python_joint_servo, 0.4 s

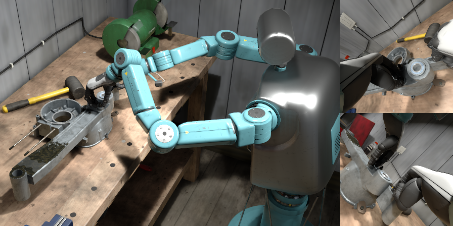R joints 113 -16 -94 49 -134 29 -123, 679 254 113, 44 38 -81, 61 53 58, 0, tips 21 44 80, 17 51 125, 6 43 74. L joints 99 45 -49 86 48 -104 49, 647 361 130, 0 0 -100, -89 -46 0, 12, tips 15 -33 125, 24 -60 126, 6 -60 126. Torso joints 159. Camera -212 1425 1142, 38 -69 -61, -87 -50 3
right.servo_j([1.966, -0.288, -1.644, 0.850, -2.338, 0.508, -2.151])
right.gripper.move(0.000)
right.move_thumb(0.021, 0.044, 0.080)
right.move_index(0.017, 0.051, 0.125)
right.move_middle(0.006, 0.043, 0.074)
left.servo_j([1.731, 0.789, -0.862, 1.494, 0.832, -1.816, 0.849])
left.gripper.move(0.012)
left.move_thumb(0.015, -0.033, 0.125)
left.move_index(0.024, -0.060, 0.126)
left.move_middle(0.006, -0.060, 0.126)
torso.move(0.159)

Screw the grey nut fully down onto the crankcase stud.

right.servo_j([1.955, -0.299, -1.652, 0.831, -2.326, 0.503, -2.165])
right.move_index(0.018, 0.048, 0.123)
left.servo_j([1.732, 0.787, -0.863, 1.488, 0.830, -1.813, 0.846])
left.gripper.move(0.000)
left.move_thumb(0.015, -0.035, 0.124)
left.move_index(0.024, -0.052, 0.126)
left.move_middle(0.006, -0.057, 0.125)
